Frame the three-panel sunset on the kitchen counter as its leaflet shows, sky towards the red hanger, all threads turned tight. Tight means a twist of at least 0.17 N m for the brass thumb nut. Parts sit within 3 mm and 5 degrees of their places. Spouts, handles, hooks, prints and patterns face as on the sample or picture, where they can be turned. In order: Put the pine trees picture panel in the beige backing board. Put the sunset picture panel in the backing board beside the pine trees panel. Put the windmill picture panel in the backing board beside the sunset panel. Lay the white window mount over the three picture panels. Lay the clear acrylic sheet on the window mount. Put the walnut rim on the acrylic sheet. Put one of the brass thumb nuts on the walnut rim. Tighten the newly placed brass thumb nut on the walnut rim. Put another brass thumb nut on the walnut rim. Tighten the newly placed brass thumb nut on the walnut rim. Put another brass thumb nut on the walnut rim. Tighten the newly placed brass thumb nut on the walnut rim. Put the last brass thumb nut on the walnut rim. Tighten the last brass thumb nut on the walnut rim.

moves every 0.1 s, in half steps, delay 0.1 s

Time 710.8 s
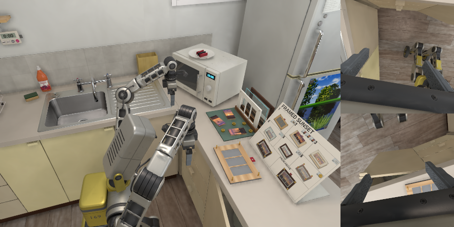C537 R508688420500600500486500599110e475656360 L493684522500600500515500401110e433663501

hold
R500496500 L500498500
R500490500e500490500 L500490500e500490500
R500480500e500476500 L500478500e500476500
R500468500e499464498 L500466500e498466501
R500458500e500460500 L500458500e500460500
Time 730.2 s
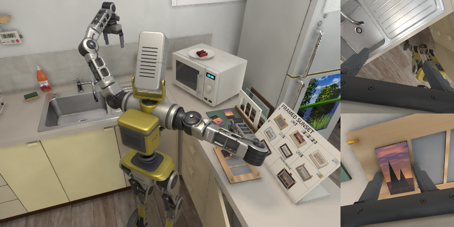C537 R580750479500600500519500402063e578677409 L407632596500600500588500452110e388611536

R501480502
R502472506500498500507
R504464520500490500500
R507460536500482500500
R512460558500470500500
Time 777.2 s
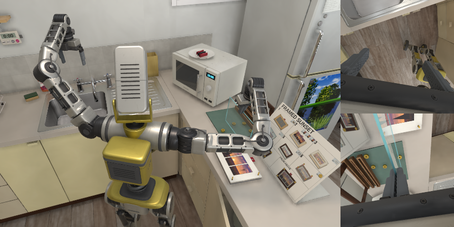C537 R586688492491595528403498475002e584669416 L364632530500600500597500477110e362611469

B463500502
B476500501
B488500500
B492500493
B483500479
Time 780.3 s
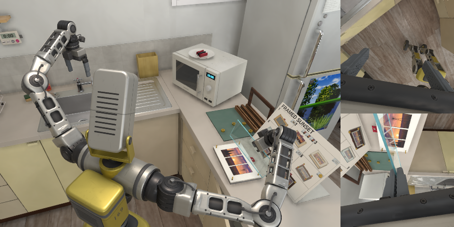C537 R587686436484575564415522453002e564673342 L381632504500600500588500452110e361611443

R428518592563470479500
R425518583565478479500
R428518570562490478500
R433520557559500479500
R443522540550510480500
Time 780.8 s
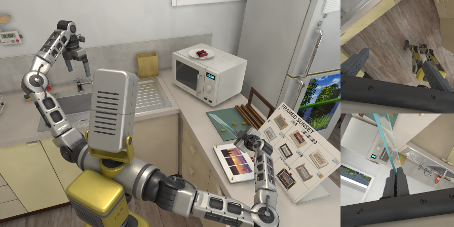C537 R569691460477534591436565459002e563679340 L381632504500600500588500452110e361611443

R455524528544518481500
R468528516534528479500
R482536508527540477500e477578501
R495542498520550476500e473578503
R504554489511556476500e472574510
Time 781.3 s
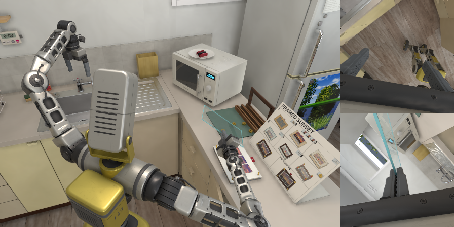C537 R559699467501500600448586500002e559695340 L381632504500600500588500452110e361611443

R511560484502562475500
R517568479492566475500
R521576478481566476500
R524578481473566479500
R522576486471560482500
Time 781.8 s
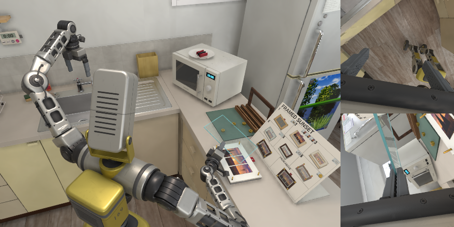C537 R562717462556496583477595520002e550715347 L381632504500600500588500452110e361611443

R518570490470552487500
R513562494474542490500
R508552499480530493500
R504538500488518497500
R500526500495508498500
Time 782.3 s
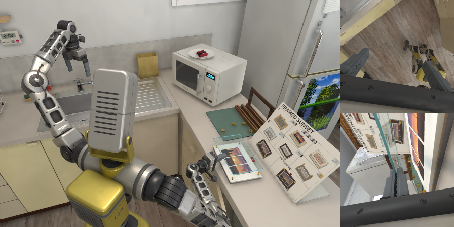C537 R566735460586506550493600501002e538730363 L381632504500600500588500452110e361611443

R500514500
R500510500
hold
hold
hold
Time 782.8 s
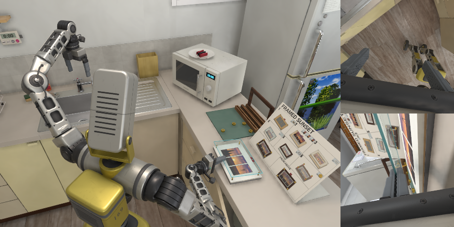C537 R566739460588506547493600499002e536731364 L381632504500600500588500452110e361611443

R502500499
R504500498
R504502500
R504502500500500500500e507494501
R503502501499500503500
R502502499500500504500
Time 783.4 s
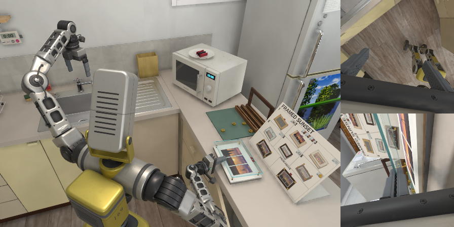C537 R567740460588507547493600499002e536731364 L381632504500600500588500452110e361611443

R500502500500500504500
R502502499500500504500
R502502499500500504500
R502502499499500503500
R500502500
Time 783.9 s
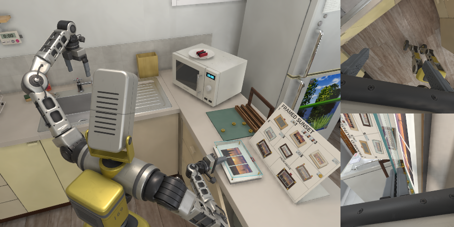C537 R567741460588511547488599498002e537730364 L381632504500600500588500452110e361611443

hold
hold
hold
R500500500499500503500
R503502501
R503502501499500503500
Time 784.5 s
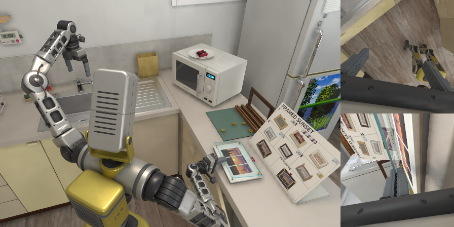C537 R567741460587514547486599497002e537730364 L381632504500600500588500452110e361611443

R500504500500500504500
hold
R497500499500500500532
hold
R498500501500500500500
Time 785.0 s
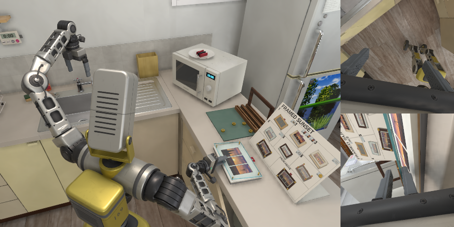C537 R567742460587516547484599497033e537730364 L381632504500600500588500452110e361611443

R500500500
hold
R499500498
R497500499
R493500499
R486500497
R477500497
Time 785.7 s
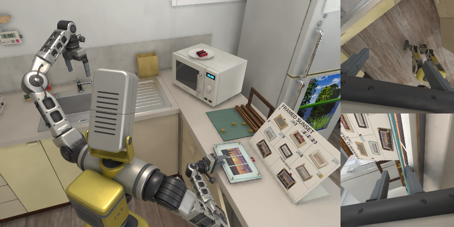C537 R566742460587516547484599497034e536731364 L381632504500600500588500452110e361611443

R472500495
R472500495
R479500496
R490500498
R497500499
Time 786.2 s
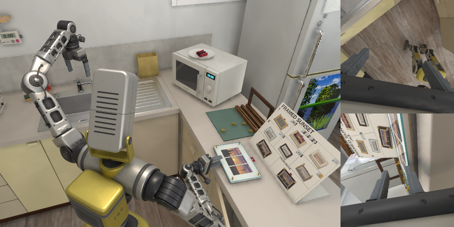C537 R560742459587516547484599497034e534732364 L381632504500600500588500452110e361611443

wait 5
R501502502
hold
R500500500
hold
hold
R498496501
R496490500
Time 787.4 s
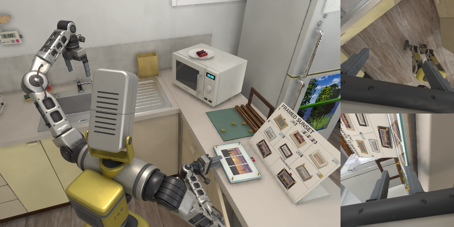C537 R560742459587516547484599497034e534733364 L381632504500600500588500452110e361611443

R493480499
R492470497500498500493
R496452495497492497500
R504436494493486494500
R519428489490478491500e556456467
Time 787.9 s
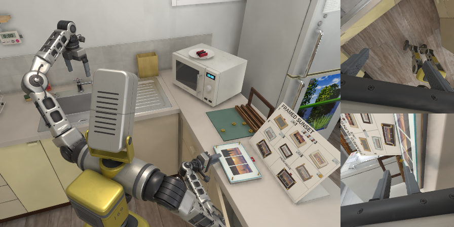C537 R558735458586516549485599496027e535731363 L381632504500600500588500452110e361611443

R535426485484470487500e574432449
R550428479478466483500e583406429
R557438471473462479500
R563452464471462478500
R567468458466464477500
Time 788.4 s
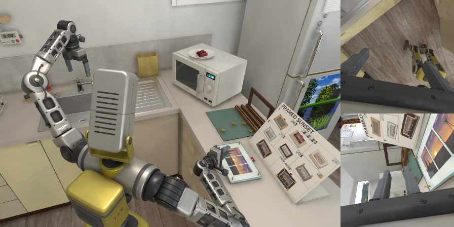C537 R568716453571516568502597476027e554710348 L381632504500600500588500452110e361611443

R571480452461466475500
R577490445458466474500
R579500436452464475500
R582504428448462475500
R583506419441462475500
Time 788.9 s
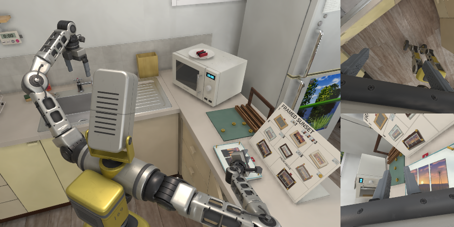C537 R588711439551531580535578448027e559668328 L381632504500600500588500452110e361611443

R579504411438462477500
R571496406436462482500
R565488402435462485500
R557476399438464488500
R548464399440466491500
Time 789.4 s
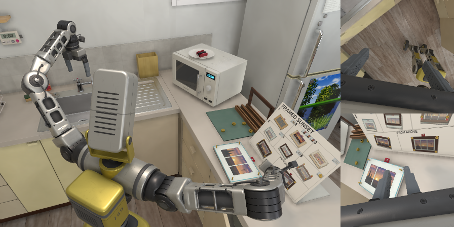C537 R608711414533567567568532434027e550634333 L381632504500600500588500452110e361611443

R538446401446468495500
R529432405454470498500
R522420410463472501500
R520414415473474503500
R519412422480474504500
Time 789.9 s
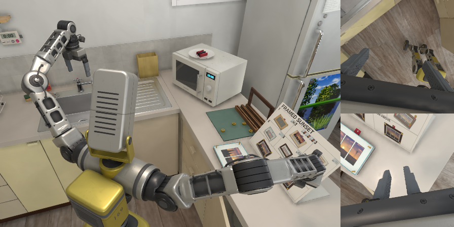C537 R618695388520590538587501450027e544622340 L381632504500600500588500452110e361611443

R516416430485476506500
R512428442490480507500
R511444456493484505500
R509462470497488503500
R505478482498494501500
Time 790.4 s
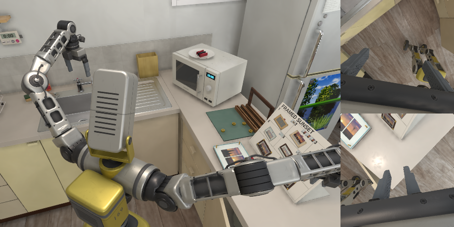C537 R622673371510595529595500469027e546624340 L381632504500600500588500452110e361611443

R501492493498498501500
hold
R500500500
hold
B501500500
B508500503
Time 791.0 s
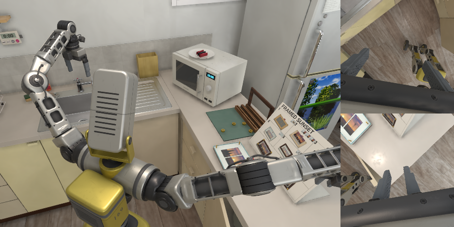C537 R623670368508596528596500472027e547625341 L381632504500600500588500452110e361611443

B521500508
B536500513
B548501517
B555501520
B559501522
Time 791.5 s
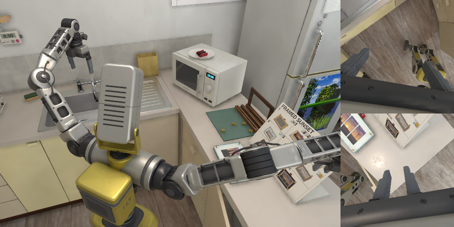C537 R629670387507595529597500475027e555625357 L383632514500600500589500455110e366611453

L497500499 B558501522
R501500502 B553501520
R499500498 L500500500 B544501516
B533501512
B518500507
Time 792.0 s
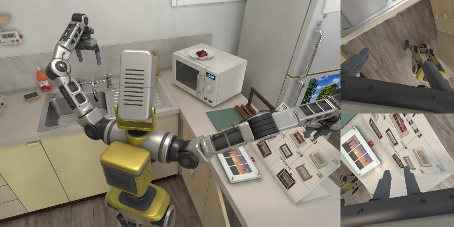C537 R641671429505596529598500483027e569625393 L386632537500600500593500462110e373611474

R498498496 B508500505
B511500514
B525501530
R500502511 L499504507 B540502546
B551502557
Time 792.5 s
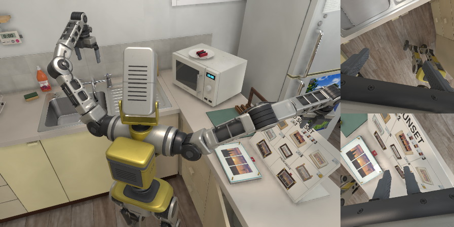C537 R643670446503595530599500488027e574625408 L382631539500600501595500468110e373611478

R499500507 B558503565
R500498500 B560504568
B558504566
B552503559
B542502548
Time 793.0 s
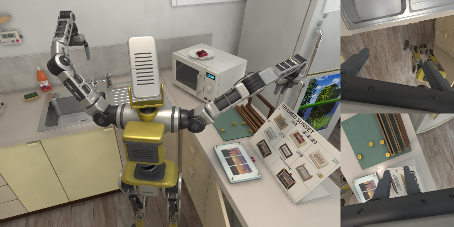C537 R639671521496596529599500512027e581625466 L363632549500600500600500491110e369611485

B529501534
R501498493 B515500518
L502498495
R503500492 L503498497
R502500495
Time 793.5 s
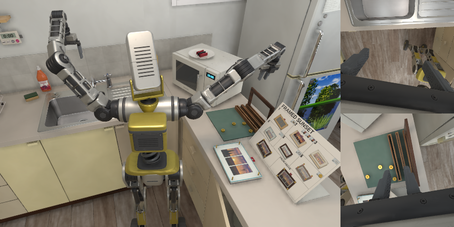C537 R631670554493596528597500523027e579625493 L354632551500600500600500502110e367611489

hold
hold
hold
hold
R503510503
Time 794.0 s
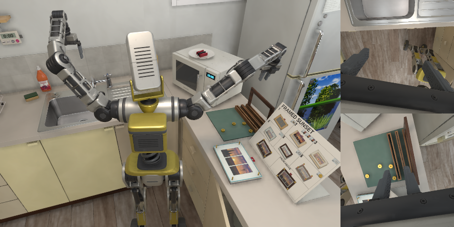C537 R632670552493596529597500523027e579625492 L354632551500600500600500502110e367611489

R510524509
R521544517
R527562523
R533578531500498500500
R536584532
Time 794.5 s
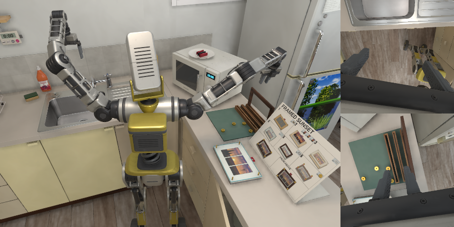C537 R635679556493596529597500523027e582631496 L354632551500600500600500502110e367611489

R534576529
R527558521
R516536513
R508520508
R504508505
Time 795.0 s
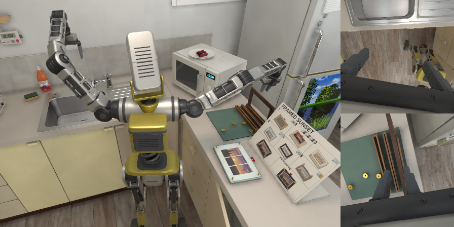C537 R643697562493596528597501524027e587646507 L354632551500600500600500502110e367611489

hold
hold
hold
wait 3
R499498498
hold
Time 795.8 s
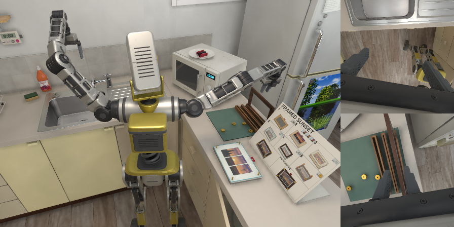C537 R644698563493596529597500524027e587647508 L354632551500600500600500502110e367611489

R500500500
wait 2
R500506500
R500516500
R500530500
R500540500
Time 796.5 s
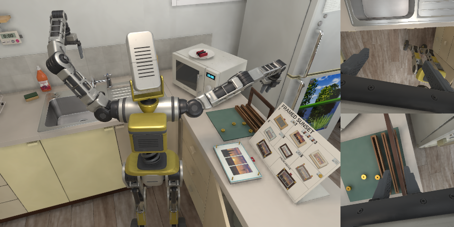C537 R643699563493596529597500524027e587647507 L354632551500600500600500502110e367611489

R501542502
R501540502500498500500
R500534500
R500528500
R500518500
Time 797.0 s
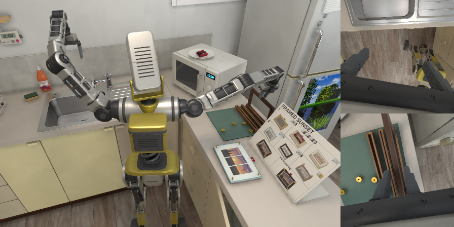C537 R644710563492596528597500524027e588650506 L354632551500600500600500502110e367611489

R500512500
hold
hold
R500500500500500500473
hold
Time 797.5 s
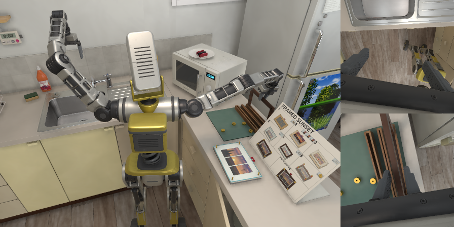C537 R643713563492596529597500524027e589651506 L354632551500600500600500502110e367611489

hold
hold
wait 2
R500494500
R500486500
R500478500
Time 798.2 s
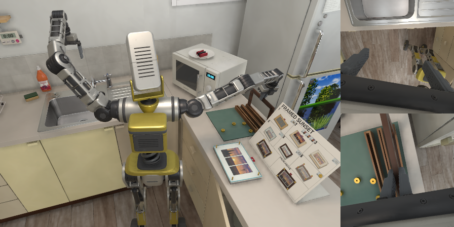C537 R643713563492596529597500524009e589651506 L354632551500600500600500502110e367611489

R497470499501500497500
hold
R495476498500500504500
R495484498
hold
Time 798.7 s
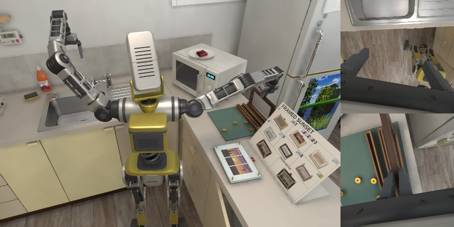C537 R645709563495596529597497525009e588649505 L355632551500600500600500502110e367611489

hold
R491490495498502510500
hold
R491494493
R488496492
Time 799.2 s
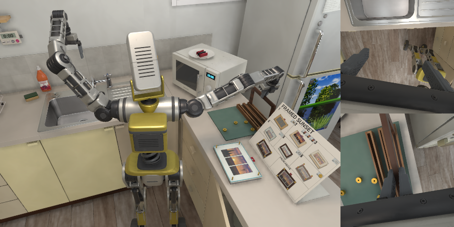C537 R645709563494596529597499524009e588650507 L355632551500600500600500502110e367611489

R486500493499500507500
R484506494
R481508491499500507500
R476506489
R468500487e494462470
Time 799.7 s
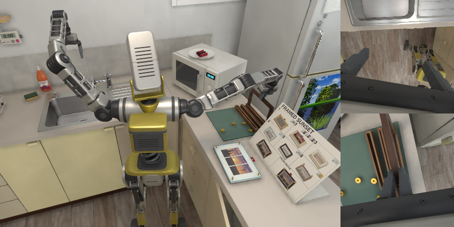C537 R642712562492596528597501524009e589649505 L355632551500600500600500502110e367611489

R462496488e491456469
R458494488e488460468
R457496486e487466471
R459496485e486468473
R459496485e485468476
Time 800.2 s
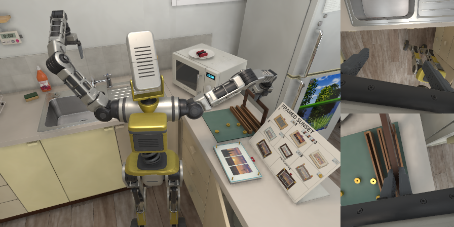C537 R632713560492596529597501524009e587639497 L354632551500600500600500502110e367611489

R459496485e486470478
R457496486e486472478
R457496486
R457496486
R460498487
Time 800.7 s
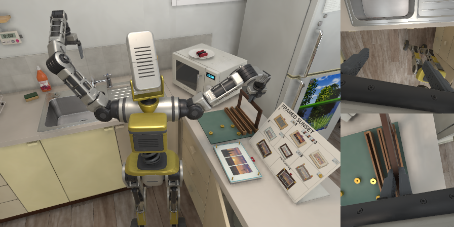C537 R622713556492595529597501524009e583630492 L354632551500600500600500502110e367611489

R460498487
R458498488
R457498486
R457498486
R460498487
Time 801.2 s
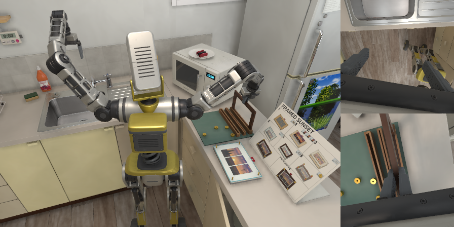C537 R611713553492595529597501524009e579624488 L354632551500600500600500502110e367611489

R464498487
R469498489
R477498492
R485498496
hold
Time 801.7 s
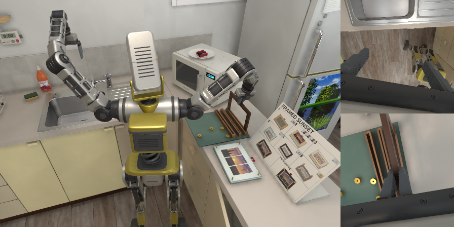C537 R604713551492595529597501524009e575620485 L354632551500600500600500502110e367611489

hold
R497498499499498503518
R496502500499500498500
R498502501501500497500
hold
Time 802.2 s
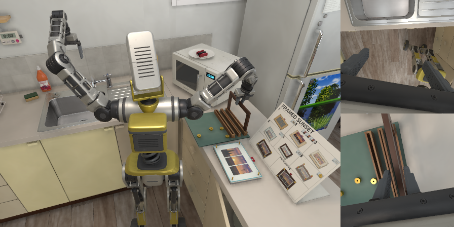C537 R602713551493596529597500524027e575619485 L354632551500600500600500502110e367611489

hold
hold
hold
hold
Re510510487
Re522522471
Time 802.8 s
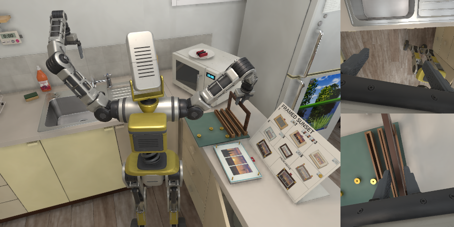C537 R603713551493595529597500524027e575619485 L354632551500600500600500502110e367611489

Re528530464
Re526534465
Re527536467
R500500500e527540467
Re526544469
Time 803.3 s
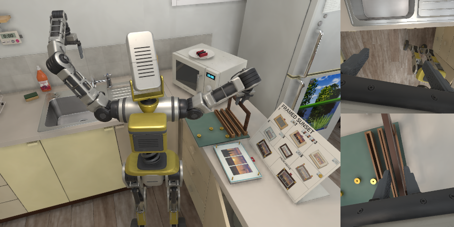C537 R603713551493595529597500524027e581627476 L354632551500600500600500502110e367611489

Re525548472
Re524550474
Re523552477
Re520550481
Re519552483
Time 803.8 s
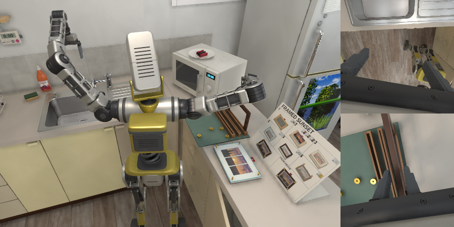C537 R603713551493595529597500524027e588640468 L354632551500600500600500502110e367611489

Re517556484
Re515554489
Re512550493
Re509542496
hold
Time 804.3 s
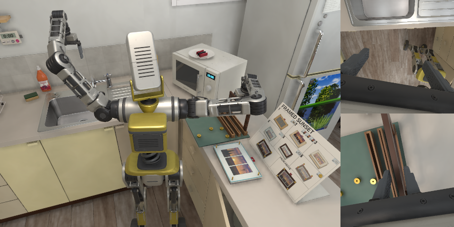C537 R603713551493595529597500524027e592654464 L354632551500600500600500502110e367611489

hold
hold
R500496500
R500492500
R500484500
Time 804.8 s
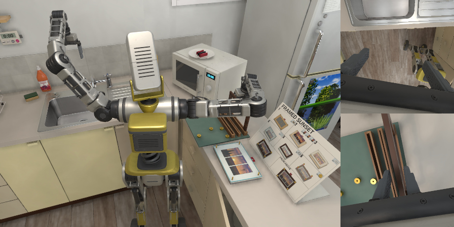C537 R603712551493595529597500524027e593657464 L354632551500600500600500502110e367611489

R500474500
R500462500
R500454500
R498444501498500501500e503508507
R498438501e504510509
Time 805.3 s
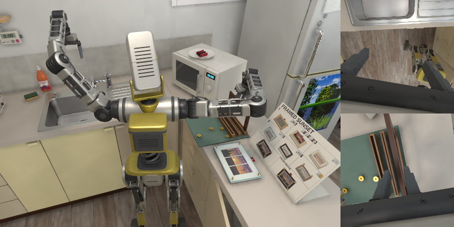C537 R603703550493596529597500524027e593656464 L354632551500600500600500502110e367611489

R500442500
R500452500
R500466500
R500478500
R500488500
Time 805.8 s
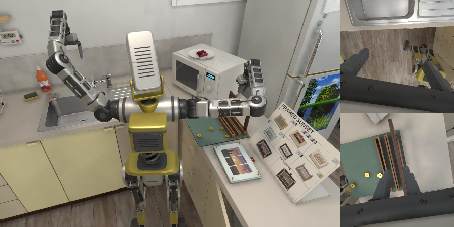C537 R603690550493596528597500524027e593658467 L354632551500600500600500502110e367611489

hold
hold
hold
B500500498
B500500491
B500500481
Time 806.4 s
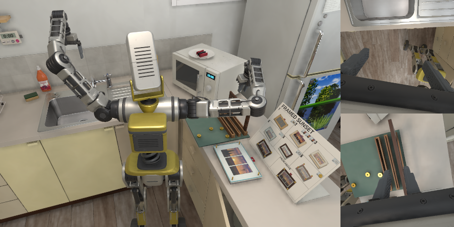C537 R603689550493596528597500524027e594658467 L355632552500600500600500501110e367611489

B500500471
R502500499 L503500501 B500500462
R501500497 B500500453
R501500497 L501500502 B500500445
B500500438
